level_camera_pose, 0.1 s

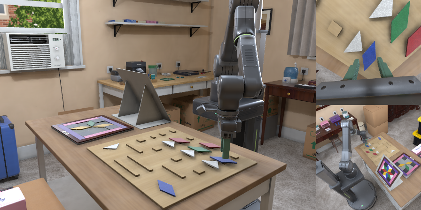R 229 378 838, 0 100 0, 13 0 99, 45. Base. Camera 428, 0 25 97, 100 0 0
R557594460500600500513500599045 B500500500

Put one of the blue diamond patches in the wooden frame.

R557595460
